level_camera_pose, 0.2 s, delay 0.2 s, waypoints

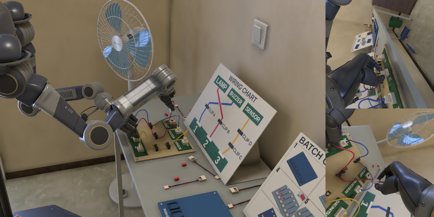R 37 691 1271, 43 88 21, -45 0 90, 3, tips 15 35 125, 15 60 125, 7 45 65, -10 43 58, -21 41 52. L -102 774 1198, 65 74 14, -35 14 92, 2, tips 15 -35 125, 16 -59 126, 7 -45 63, -10 -43 56, -22 -42 51. Base. Camera 814, 0 48 88, 100 -1 0
R509673568543588521455500590003t500500500i500500500m500500500r500500500l500500500 L474694549565574514465514592002t500500500i500500500m500500500r500500500l500500500 B500500500

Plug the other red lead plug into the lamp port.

R509673568543588521455500590000t501509497i501492497 L475693549565575514465514592009t501505500i500495500m500500501
